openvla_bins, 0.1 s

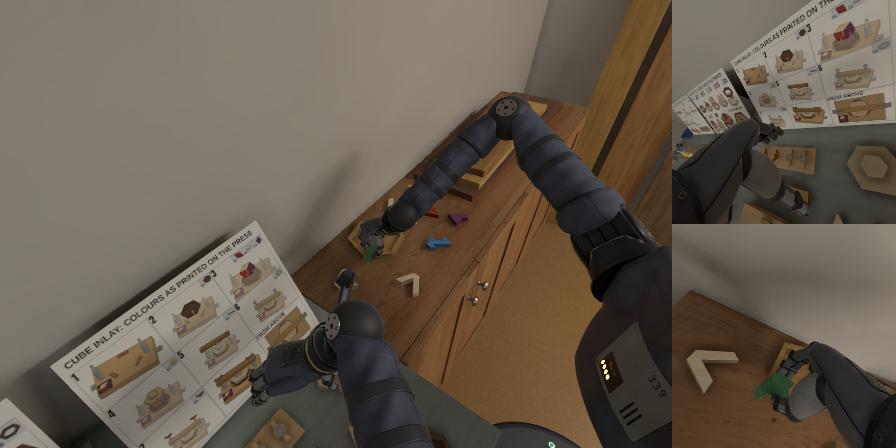R 106 75 1058, 8 75 66, -53 -53 66, 27, tips 15 26 124, 24 68 125, 6 68 125, -10 43 56, -22 41 51. L -63 265 609, 8 74 66, 99 1 -13, 96, tips 15 12 123, 21 -106 124, 4 -106 125, -13 -107 122, -28 -104 102. Camera 1651, -8 -74 -66

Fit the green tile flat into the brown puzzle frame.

127 115 143 129 142 139 33 128 128 128 128 128 128 128 128 128 128 128 128 128 128 128 128 128 128 128 128 128 255 128 128 128 128 128 128 128 128 128 128 128 128 128 128 128
